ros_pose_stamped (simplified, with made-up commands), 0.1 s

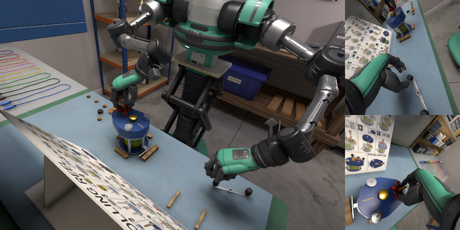R 513 -25 160, 2 -2 -100, 68 -74 3, 8, tips 12 31 124, 16 65 125, 6 43 64, -9 41 57, -21 41 52. L 488 350 83, 0 -3 -100, -35 94 -3, 31, tips 15 -24 124, 24 -70 126, 6 -70 125, -10 -40 66, -22 -39 59. Base. Camera 857 358 525, -70 -38 -60, -56 82 12
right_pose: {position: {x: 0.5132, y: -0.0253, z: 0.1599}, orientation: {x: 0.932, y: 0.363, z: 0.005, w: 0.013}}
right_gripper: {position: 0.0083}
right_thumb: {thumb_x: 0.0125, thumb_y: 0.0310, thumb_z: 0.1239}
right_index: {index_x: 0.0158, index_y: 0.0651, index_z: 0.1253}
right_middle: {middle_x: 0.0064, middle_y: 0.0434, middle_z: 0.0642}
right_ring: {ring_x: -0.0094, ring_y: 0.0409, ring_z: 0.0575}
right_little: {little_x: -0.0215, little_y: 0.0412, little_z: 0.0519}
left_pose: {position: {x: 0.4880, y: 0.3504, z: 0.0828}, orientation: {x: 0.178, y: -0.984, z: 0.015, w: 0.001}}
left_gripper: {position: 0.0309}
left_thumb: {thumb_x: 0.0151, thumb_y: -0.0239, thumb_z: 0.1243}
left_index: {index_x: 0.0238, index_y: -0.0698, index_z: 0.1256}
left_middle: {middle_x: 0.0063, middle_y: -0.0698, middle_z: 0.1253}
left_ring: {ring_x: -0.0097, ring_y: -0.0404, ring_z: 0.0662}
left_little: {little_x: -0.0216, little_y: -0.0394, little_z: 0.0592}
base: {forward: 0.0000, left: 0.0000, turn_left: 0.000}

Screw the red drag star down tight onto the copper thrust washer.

right_pose: {position: {x: 0.5120, y: -0.0256, z: 0.1606}, orientation: {x: 0.940, y: 0.341, z: 0.002, w: 0.013}}
right_gripper: {position: 0.0000}
right_thumb: {thumb_x: 0.0180, thumb_y: 0.0435, thumb_z: 0.1208}
right_index: {index_x: 0.0167, index_y: 0.0520, index_z: 0.1214}
right_middle: {middle_x: 0.0064, middle_y: 0.0443, middle_z: 0.0636}
right_ring: {ring_x: -0.0099, ring_y: 0.0414, ring_z: 0.0569}
right_little: {little_x: -0.0212, little_y: 0.0413, little_z: 0.0518}
left_pose: {position: {x: 0.4874, y: 0.3503, z: 0.0828}, orientation: {x: 0.178, y: -0.984, z: 0.016, w: 0.001}}
left_gripper: {position: 0.0310}
left_thumb: {thumb_x: 0.0153, thumb_y: -0.0235, thumb_z: 0.1243}
left_index: {index_x: 0.0238, index_y: -0.0699, index_z: 0.1256}
left_middle: {middle_x: 0.0063, middle_y: -0.0699, middle_z: 0.1252}
left_ring: {ring_x: -0.0097, ring_y: -0.0405, ring_z: 0.0658}
left_little: {little_x: -0.0212, little_y: -0.0394, little_z: 0.0587}
